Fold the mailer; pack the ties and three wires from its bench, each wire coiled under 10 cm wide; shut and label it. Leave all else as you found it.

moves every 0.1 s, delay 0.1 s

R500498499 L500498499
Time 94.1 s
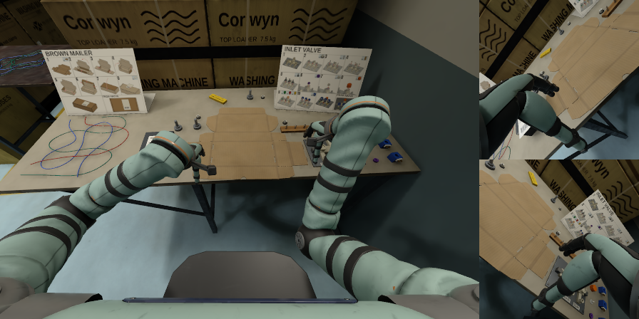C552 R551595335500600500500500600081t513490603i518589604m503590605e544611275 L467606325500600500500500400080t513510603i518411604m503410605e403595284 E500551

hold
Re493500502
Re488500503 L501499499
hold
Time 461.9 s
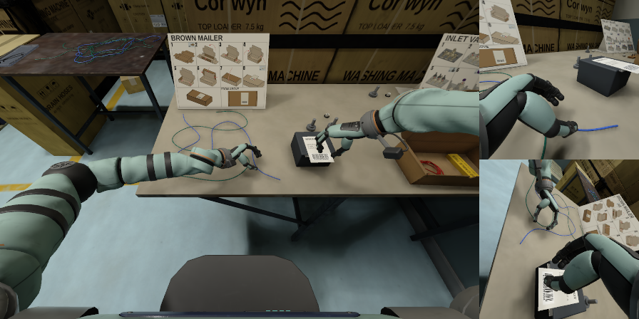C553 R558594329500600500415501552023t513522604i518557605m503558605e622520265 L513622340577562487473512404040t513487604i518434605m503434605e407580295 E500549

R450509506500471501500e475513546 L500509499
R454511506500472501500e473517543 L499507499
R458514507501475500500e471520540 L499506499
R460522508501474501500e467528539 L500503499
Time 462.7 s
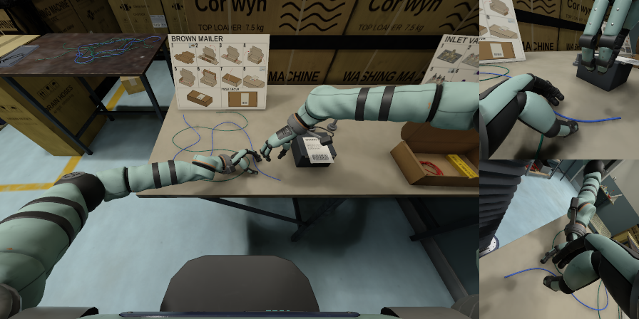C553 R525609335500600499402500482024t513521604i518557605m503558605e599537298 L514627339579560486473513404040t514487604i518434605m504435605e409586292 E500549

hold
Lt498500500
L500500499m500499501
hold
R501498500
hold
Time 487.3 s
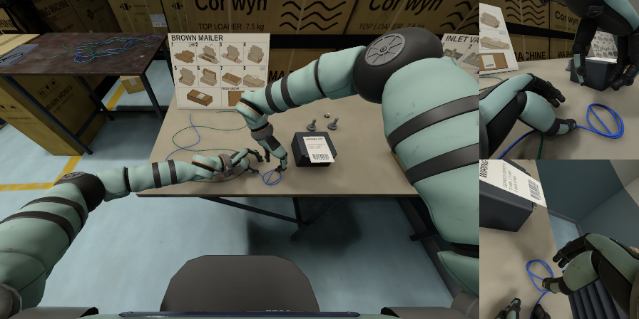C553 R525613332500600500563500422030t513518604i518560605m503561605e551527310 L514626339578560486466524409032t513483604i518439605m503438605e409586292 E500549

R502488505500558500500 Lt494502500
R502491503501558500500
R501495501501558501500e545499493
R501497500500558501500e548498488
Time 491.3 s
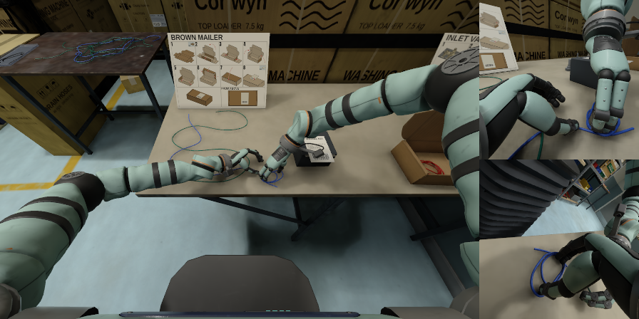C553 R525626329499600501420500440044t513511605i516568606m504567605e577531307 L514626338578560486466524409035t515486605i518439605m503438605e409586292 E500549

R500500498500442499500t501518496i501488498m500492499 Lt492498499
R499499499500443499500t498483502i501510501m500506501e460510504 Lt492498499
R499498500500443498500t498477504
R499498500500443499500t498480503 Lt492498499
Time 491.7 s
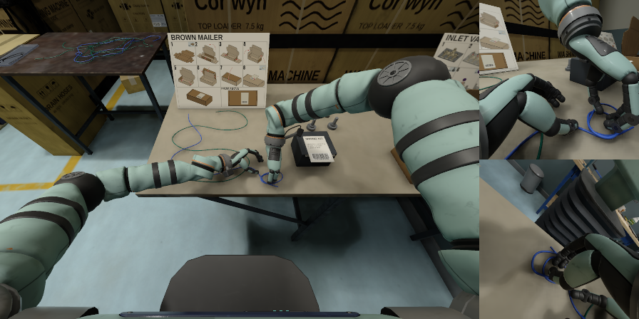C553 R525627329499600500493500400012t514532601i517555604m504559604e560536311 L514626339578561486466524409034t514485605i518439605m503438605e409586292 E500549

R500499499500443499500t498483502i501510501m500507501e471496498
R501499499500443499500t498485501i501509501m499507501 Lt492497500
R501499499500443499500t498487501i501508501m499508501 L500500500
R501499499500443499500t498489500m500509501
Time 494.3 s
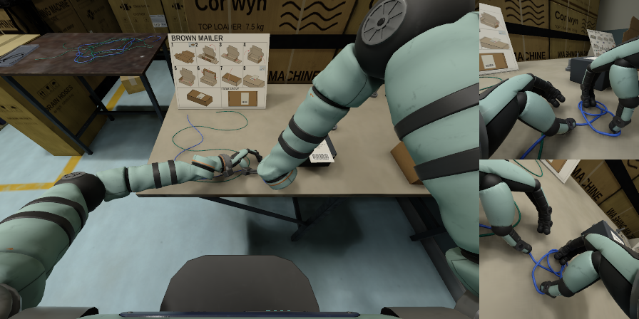C553 R525627330500600500546500589041t513512605i518566606m503566605e542515305 L514626339578561486466524409031t513482604i518439605m503438605e409586292 E500549

R501491499500547500500t500504499i500496499m500499500 Lt494503500
R501484499500546500500t501515497i500489498m500495499
R501478499500547500500t500502500i500497500m500499500
R501480502500551500500t501509498i500493498m500496499
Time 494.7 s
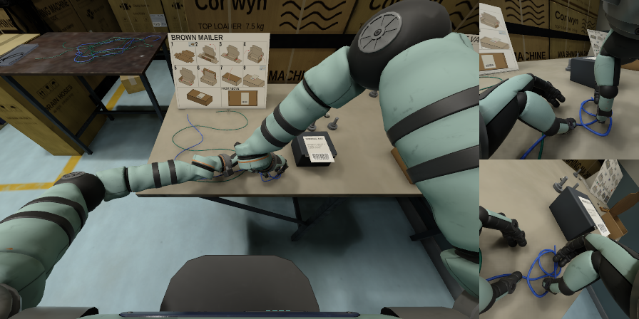C553 R526623329500600501593500537028t513520604i518559605m503561605e544520307 L514626339578560486466524409031t513482604i518439605m503438605e409586292 E500549

R500484505500556500500t500494502i500505501m500501501
R500486506500558500500t500495501
R501487507500558500500 Lt493503500
R502487506500557501500m500501500
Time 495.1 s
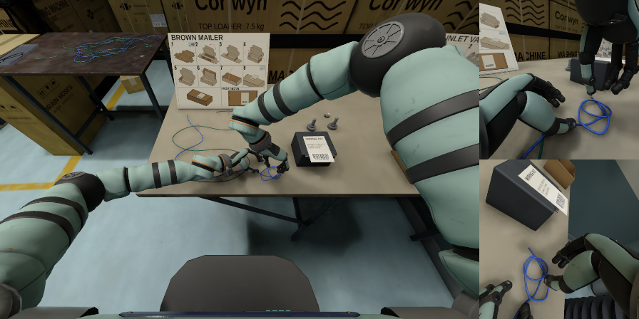C553 R525616331500600500590500456025t513521604i518558605m503560605e547524308 L514626339578560486466524409031t513482604i518439605m503438605e409586292 E500549

R502487506500557501500 Lt493504500
R502487506500558500500
R502488505500558500500
R501492503501557500500
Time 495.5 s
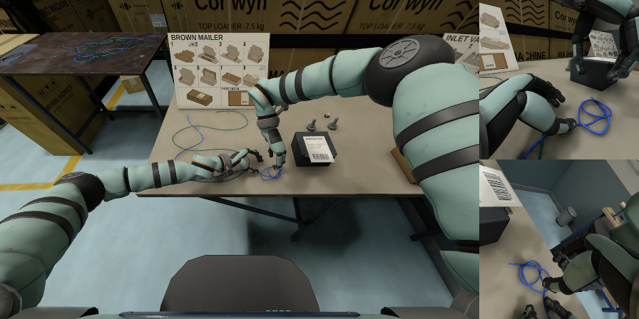C553 R525610334500600500523500403029t513519604i518560606m503561605e558529310 L514626339578560486466524409031t513482604i518439605m503438605e409586292 E500549

R501496501501557500500
R501498500501558501500e548499489
R501499499501559501500
R501498498501559501500
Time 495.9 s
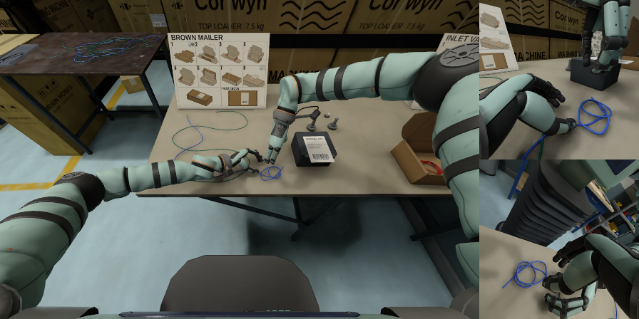C553 R525608335501600500440501420029t513518604i518560606m503561605e577530307 L514626339578560486466524409031t513483604i518439605m503438605e409586292 E500549

R500498498501554501500e533486481 Le502501501
R500498499501533502500
R499499499501512502500
hold
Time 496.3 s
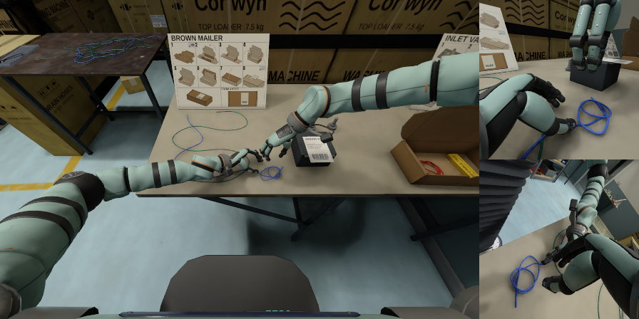C553 R526608336500600500402500481029t513518604i518560606m503561605e591525301 L514626339578561486466524409031t513482604i518439605m503438605e409586292 E500549

hold
hold
hold
R500498498 Lt494504501
hold
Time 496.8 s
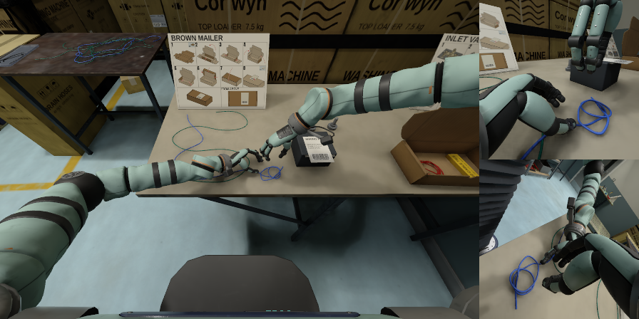C553 R525608336499600500401499483029t513518604i518560606m503561605e592525300 L514626339578560486466524409031t513482604i518439605m503438605e409586292 E500549

Lt494505500
R500499499
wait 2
R499504497500521499500t500501500i500498500 L500501498501494500500
R498510496500543499500t500509498i500494498m500497499 L498501497501487500500
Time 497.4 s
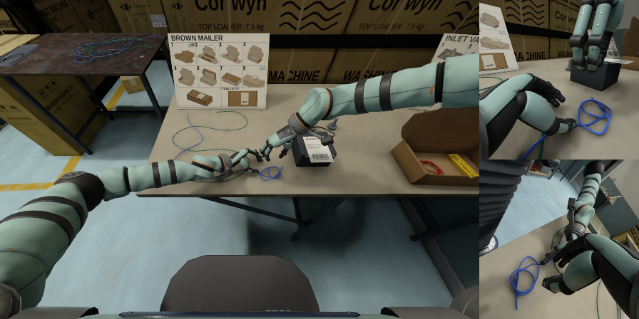C553 R526608335499600500401499483029t513518604i518560606m503561605e592524300 L514626339578560486466524409032t513483605i518439605m503438605e409586292 E500549

R497511494500551501500t500503500i500497500m500498500 L497501497500485500500
R496511493500551501500t500505499i500496499 L497501497500484500500
R497510495500552501500t501513497i500491498m500496499e448472508 L497501498501484500500t495505500
R499510498501552500500t500501500i500499500m500499500e459491509 L497501499501485500500t495506500
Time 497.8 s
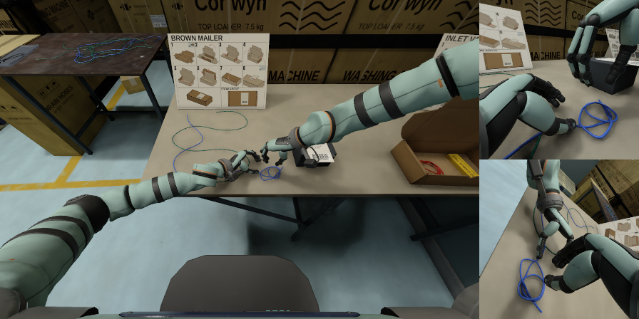C553 R524614333499600499414500550022t513523604i518556605m503559605e582512300 L513626339579561502485523404031t513482604i518439605m503438605e409599282 E500549

R502513497501552498500t501507498i500496499m500496499e476509511 L498501499501490500500
R502513495501552498500t499492502i500506502m500500501e488524514
R501514494500552499500i500504501e495536515 Le503505495
R500512495500550499500e496541513
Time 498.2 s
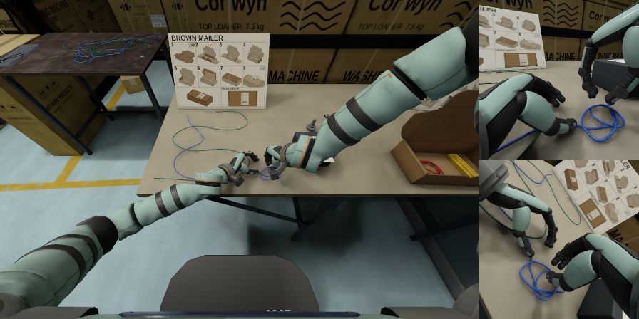C553 R524619333499600500474499597012t513529603i518552604m503556605e572514304 L512627339579560514498524403032t514483604i518439605m503438605e413607274 E500549

R500508495500538499500e495535511
R500502497500526499500 Lt494504500e502501500
R500500498500521499500
R499498499500520500500e485504503
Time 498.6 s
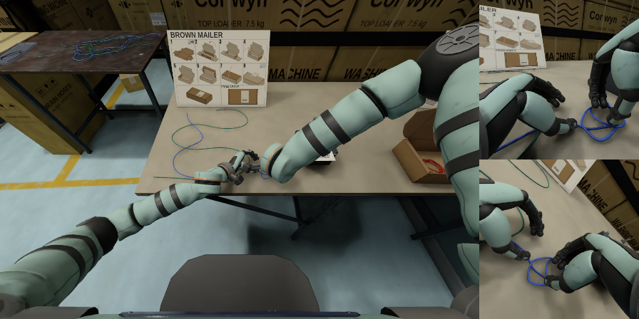C554 R524622330500600500532500595022t512522604i518556605m503557605e569525308 L512625338578560514499524403032t515484604i518439605m503438605e413607273 E500549

R498502497500519500500e515541504 Le501501499
R500507499500512499500e530557502 Lt494503501
R504514502500502500500t500498500i500502500m500502500e522544498
R503513501501479500500t500493500i500508500m500507500e525525494 Lt494502500
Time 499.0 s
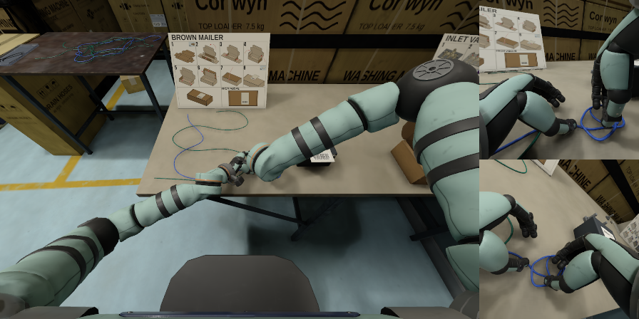C553 R524624331500600499555500583022t512522604i518556605m503557605e573539310 L513626339579560514499524403033t513484604i518439605m503438605e414607273 E500549

R502504500501456500500t500490500i500510500m500510500e539508488
R502501500500445500500t500489500i500510500m500509500e547500483
R503501500500442501500t499489500i500508500m500508500e544492481
R503501500500441501500t499490500i500506500m500506500
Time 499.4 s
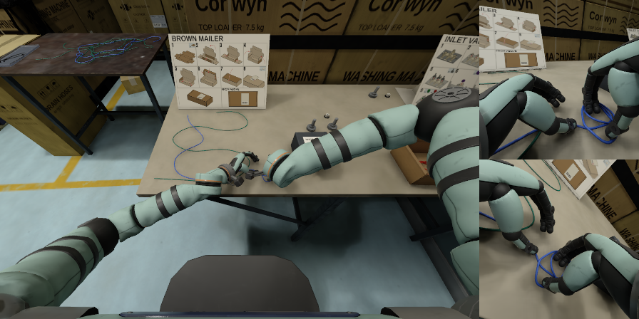C553 R524627332501600499506501600035t514517604i518564605m503564605e587544306 L512626339579560514499524403032t513483605i518439605m503438605e414607274 E500549

R502501501500441500500t498492500m501505500e520478488
R502501501500441501500m501504500
R501501500499441501500
R501501501499442500500t499498500m500503500
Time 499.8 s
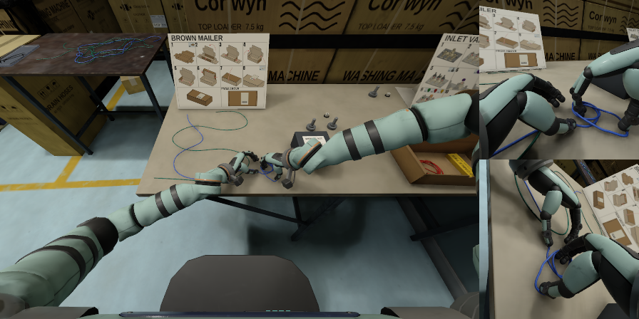C553 R525627333500600500427500568046t513510604i517569605m504568605e594534301 L512626339578560514498524403032t513483605i518439605m503438605e413607274 E500549

R503500502500442500500t499508500i501496500m500498500e447476517 Lt495503500
R503500502500442500500t499516499i501490500m500495500e466502512 Le503501499
R503500499499441499500t500524496i501485498m500492499e483521510
R505501497499441498500i501486498m500494499e485530510
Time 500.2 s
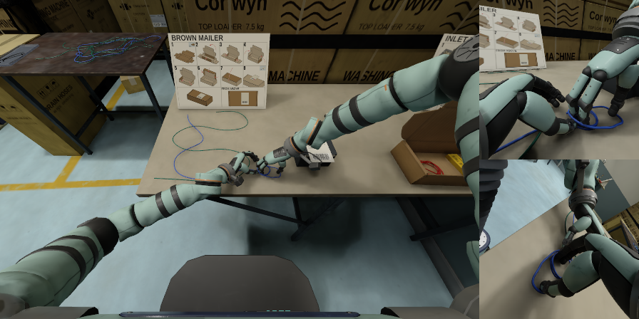C553 R525627334499600501401499488039t514515604i516567605m503566605e578525306 L513626339579560514498524403033t514484605i518439605m503438605e414607273 E500549

R506501498499442498500t500508498i501490499m500496500e477529510
R505501500500442498500t499499501i501494500m500497501e466525510
R503500500500442498500t499495502i501498501e460519508
R503500500500442498500t498495502
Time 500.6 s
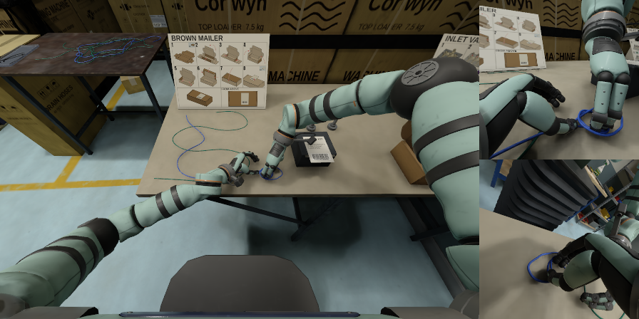C553 R525627334499600500445500416015t515531602i516557604m503560604e568536310 L512626339579560514499524403033t514484605i518439605m503438605e414607273 E500549

R503501499500441498500m500499500 Lt492500499
R503501499500441499500e467504500
R502501499500441499500t497496501m500501501 Lt491498499
R502501499500441498500
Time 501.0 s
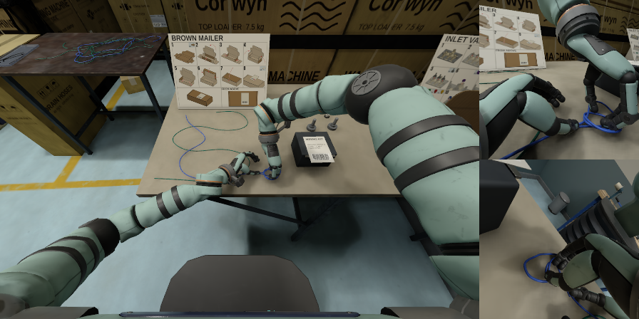C553 R526627334499600500528500404014t516528603i516553604m503555604e553538311 L513626339579560514499524403035t515486605i518439605m503438605e415608273 E500549

R503501500500441498500 Lt491497499
R502501500500442499500
R501501499500442499500i501504501 Lt491496499
R501500499500441499500 Lt490496499
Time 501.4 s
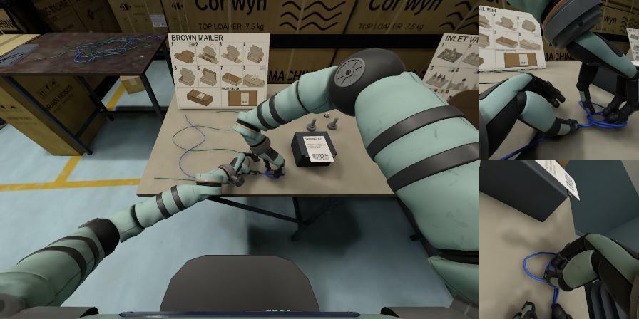C553 R526627334499600500591501460013t517528603i517553604m504555604e543531310 L513626339579560514499524403035t515486605i518439605m503438605e414607273 E500549

R501500499500441499500
R500500498500442499500e505481496 Lt491496499
R500500498499442499500t496495502e520490501 Lt491496499
R500500498499442500500
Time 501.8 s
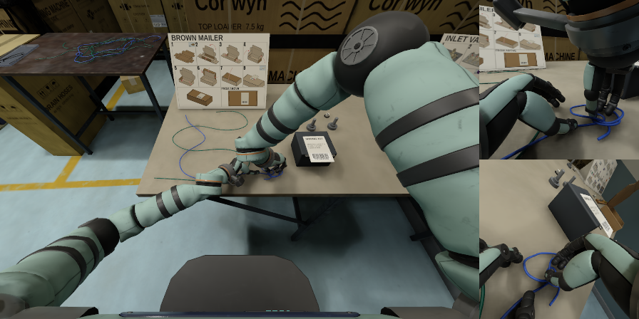C553 R526627334500600501590500544013t517529603i517554604m504556605e541521307 L513626339579560514499524403033t514484605i518439605m503438605e414607273 E500549

R501501498500445500500e519488499
R501501497500464500500 Lt491496499
R501501497500486500500
hold
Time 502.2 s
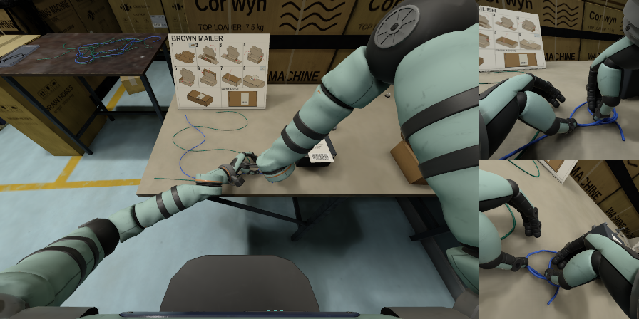C553 R526627334500600500537500593013t517531603i518555605m504557605e549517307 L513626339579560514499524403032t514483605i518439605m503438605e414607273 E500549

Rm500499500
R502501498500502499500 Lt491497498
R502500499500519499500t496492501i500501500m500501500
R502499499500538500500t495489501i500503500m500503500
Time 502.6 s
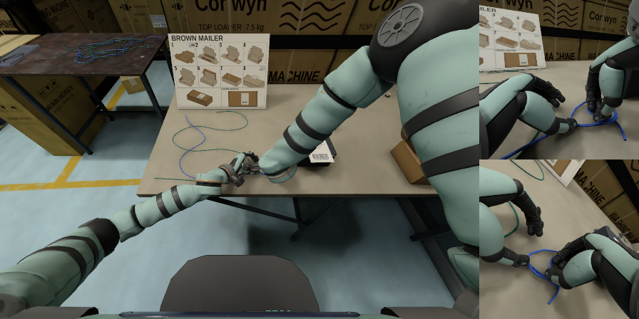C553 R526627334500600500536500593012t517531603i518556605m504556605e549517307 L513626339579560514499524403032t514483605i518439605m503438605e414607273 E500549

R501497499500546500500t496488501i500505500m500504500
R501492499500547500500t497489502i500505501m500504501
R501484499500546500500t498489502i500505501m500504501
R501478499500546499500t498491501i500504501m500504501 Lt492499500
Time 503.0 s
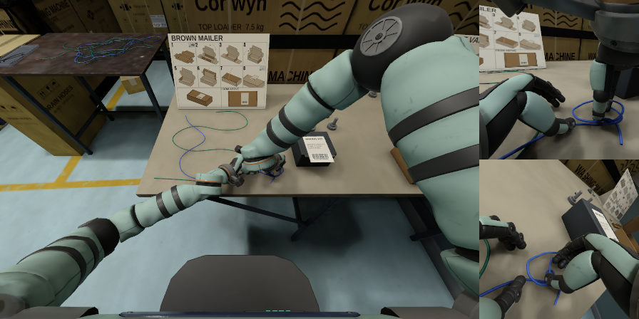C553 R526626334499600501584500554022t514523604i518558605m504558605e545521308 L513626339579560514499524403030t513481604i518439605m503438605e414607273 E500549

R500479502499548499500t499493500i500503500m500504500 Lt492500500
R498483504499551500500i500501500
R498486505500552500500 Lt492501500
R499487506500551500500 Lt493502500
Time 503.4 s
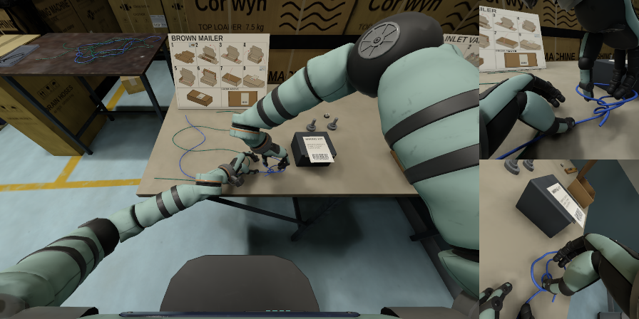C553 R526618335500600500599500483032t512516604i517562605m504561605e545523309 L513626339579560514499524403029t512480604i518439605m503438605e414607273 E500549

R499486506500551500500t500502500i500498500m499500500
R499486506500551500500t501509499i500495499m500498500 Lt493503500
R499487506501551500500t502514497i500491498m500496499
R499488505501551500500t501500500i500501500m500499500 Lt493504500
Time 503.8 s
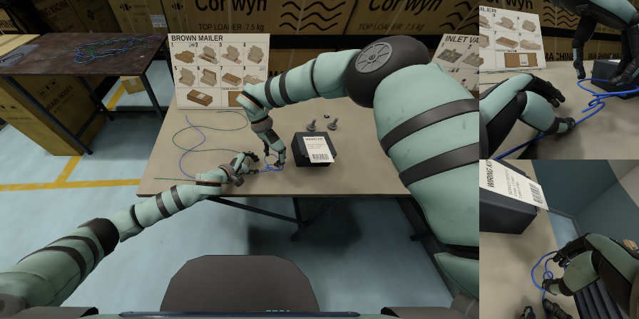C553 R525612337500600500558500418030t512518604i517560605m503561605e549529310 L513626339579560514499524403030t512481604i518439605m503438605e414607273 E500549

R500491503500551501500t500496501
R501495501500551501500t499493502
R501498500500541501500 Lt493505500
R501499499500520501500 Lt494505500
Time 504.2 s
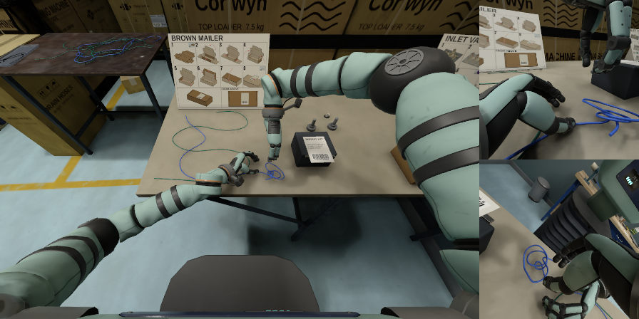C553 R524608339500600500483500401028t513519604i517560605m503560605e562532311 L513626339579560514499524403030t513481604i518439605m503438605e414607273 E500549

R501499499501505500500
Lt494506500
hold
R500499499500500500500 L500499499500500500500t494507500
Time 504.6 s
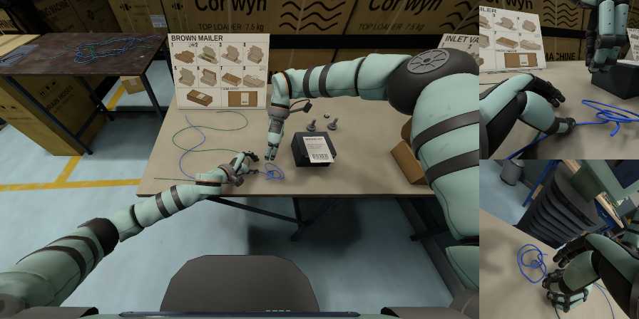C553 R524608339500600500465500406030t513518605i517561605m503560605e567532310 L512626339579560514499524403030t513481604i518439605m503438605e414607273 E500549

hold
L500499499
hold
Lt495507500
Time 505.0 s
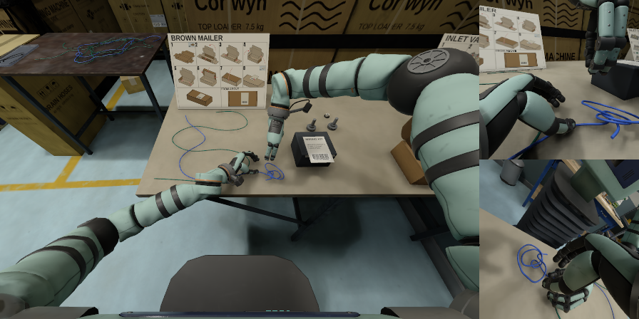C553 R524608339500600500465500406030t513518605i517561605m503560605e567532310 L512626339579560514499524403031t512482604i518439605m503438605e414607273 E500549

R500498499500502500500
R500498499500506500500 Lt496507500
R500499499500510500500
R500499499500513500500
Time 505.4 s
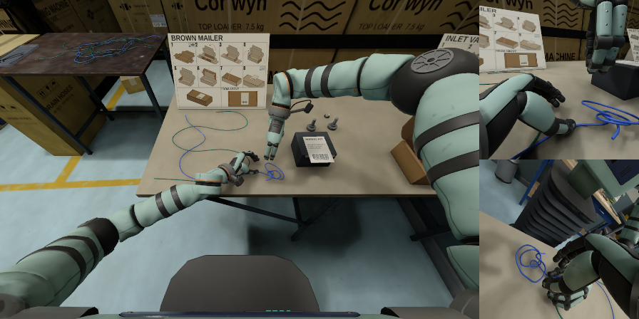C553 R524608339500600500459500409030t513518605i517561605m503560605e568532310 L512626339579560514499524403032t512483604i518439605m503438605e414607273 E500549

R501498498500513500500
R501498498500513501500 Lt497506500
R500499499501518501500
R500499499501532500500
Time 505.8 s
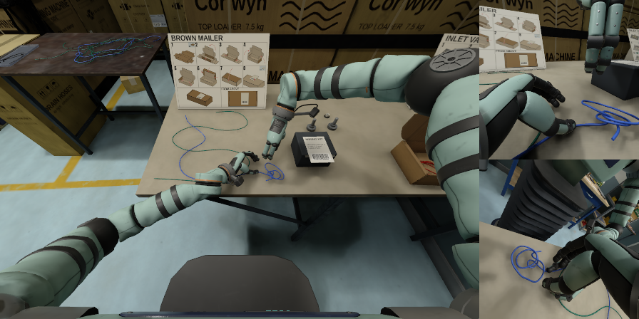C553 R524608339500600500441500419030t513518605i517561605m503560605e573532308 L512626339579560514499524403032t512483604i518439605m503438605e414607273 E500549

R500498498500539500500
R500498498500525501500
R500498499500508501500 Lt497505500
hold
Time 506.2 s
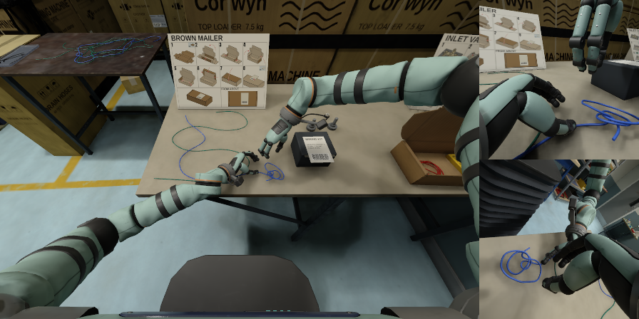C553 R524608339500600500414500450030t513518605i517561605m503560605e584530305 L512626339579560514499524403033t512484604i518439605m503438605e413607273 E500549

hold
Lt497504500
hold
L500496498t497503500
L500492498499499500500
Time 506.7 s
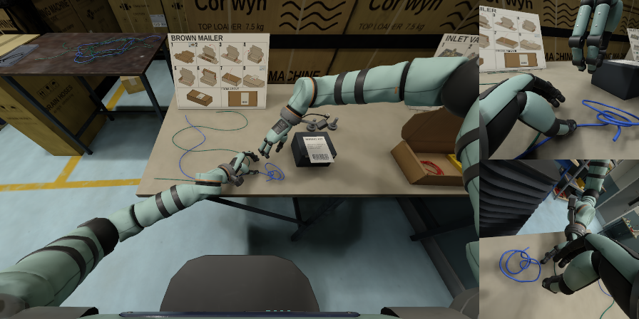C553 R524608339500600500414500450030t513518605i517561605m503560605e584530305 L512626339579560514499524403033t513484604i518439605m503438605e414607273 E500549

L500490497499495500500
L500489495499492500500t501498501
L500491492499485500500t502497500
L501495488498478499500t502496500
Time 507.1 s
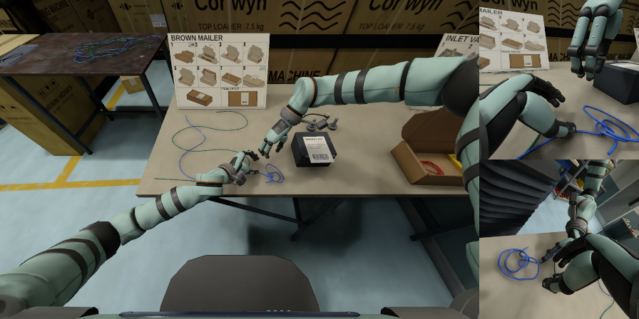C553 R524608339500600500414500450030t513518605i517561605m503560605e584530305 L512623338578561518505522403036t510487604i518439605m503438605e415609271 E500549

L501498487499475499500t502498500e543527459
L501500487499475499500t501499500e545520460
L501502489500479500500e540513466
L501506491500484500500e529507476
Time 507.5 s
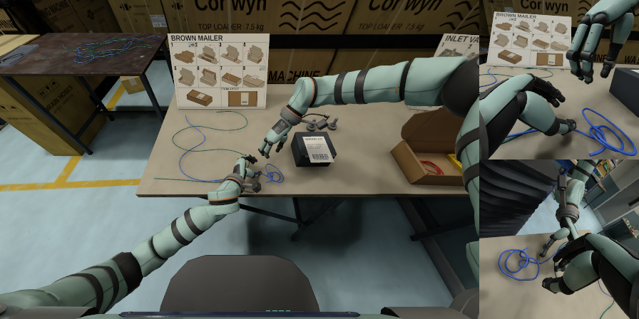C553 R524608340500600500414500450030t513518605i517561605m503560605e584530305 L512622334568560541538519409032t512483605i518438605m503438605e432620254 E500549

L501508495500491500500
L500508498
L499506499
hold
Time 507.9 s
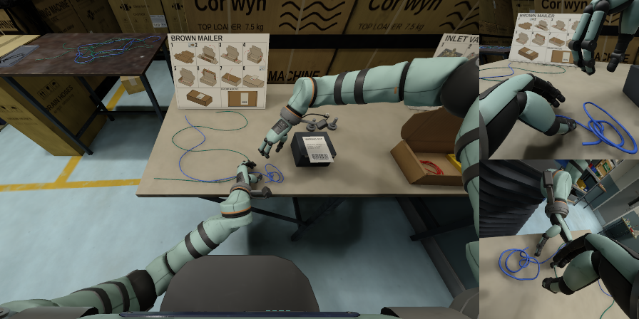C553 R524608340500600500414500450030t513518605i517561605m503560605e584530305 L512626332561561551551519416032t512483605i518438605m503438605e439622247 E500549

hold
hold
R501505494500520500500t500503500i500497500m500498500
R503511490500540500500t500507499m500499500e526490486
